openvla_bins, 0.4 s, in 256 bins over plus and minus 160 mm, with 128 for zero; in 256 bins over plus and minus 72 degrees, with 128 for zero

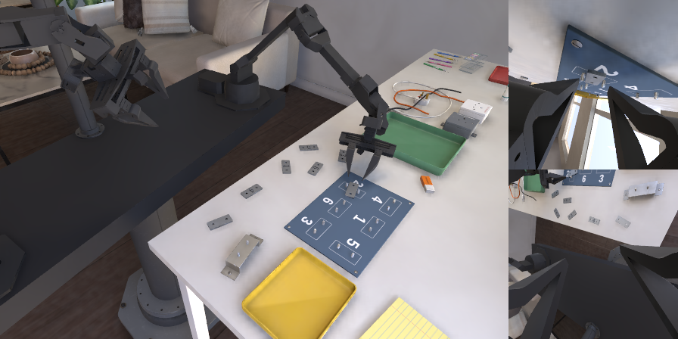R -188 -117 627, 46 47 75, -17 88 -44, 66. L 283 13 899, -36 92 -17, 89 29 -34, 37. Camera 613, 1 -77 -63

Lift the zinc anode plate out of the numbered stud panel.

128 128 128 128 128 128 255 124 142 128 128 128 128 143
